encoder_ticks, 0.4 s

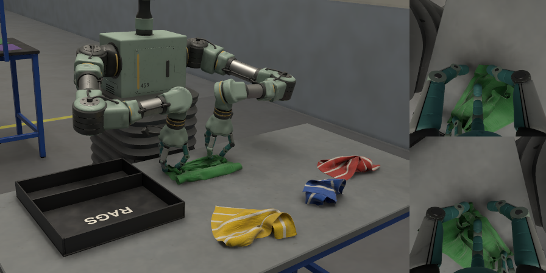R joints 77 29 -86 121 -128 115 113, 346 -89 23, -21 0 -98, -50 86 10, 38, tips 0 -26 147, 24 14 146, -23 13 147. L joints 75 31 -85 123 -128 116 113, 338 105 23, -21 0 -98, 48 87 -10, 38, tips 0 27 147, 23 -13 147, -24 -14 146. Torso joints 344. Base. Camera 1580 -873 655, -75 56 -34, 59 81 4
2920,2375,1071,3420,596,3357,3337,38,0,-26,147,24,14,146,-23,13,147,2906,2406,1085,3450,587,3370,3336,38,0,27,147,23,-13,147,-24,-14,146,344,0,0,2048

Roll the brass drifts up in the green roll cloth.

2917,2368,1068,3406,593,3353,3332,22,0,-16,147,18,11,146,-15,9,147,2902,2399,1081,3437,582,3366,3333,24,0,19,147,15,-9,147,-18,-11,147,344,0,0,2048
